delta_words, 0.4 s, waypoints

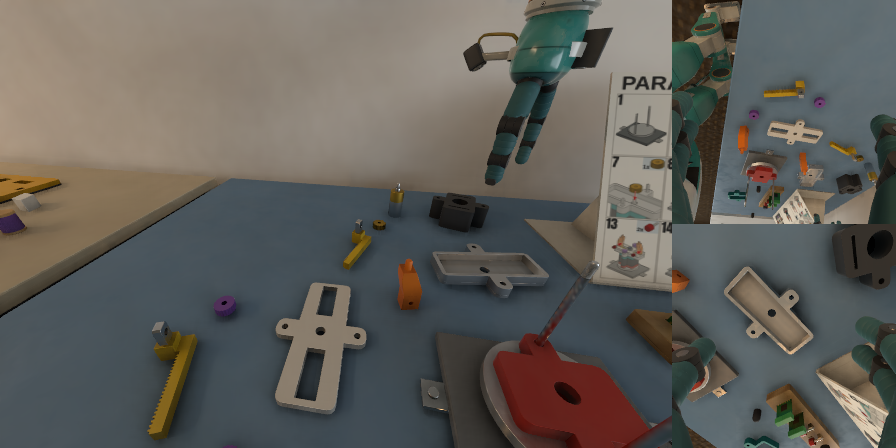R 224 89 315, 0 100 -1, 66 1 75, 104, tips 0 -61 146, 12 60 147, -12 60 147. L -288 28 102, 30 95 5, -9 -3 100, 126, tips 0 75 145, 12 -74 147, -12 -74 147. Base. Head -9 30. Camera 252, 0 51 86, 100 0 0

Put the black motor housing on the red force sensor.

R right 20 down 68 away 133 tipaway 1 ccw 13 open 1t500500500i500500500m500500500 L right 0 B500500500 E501500
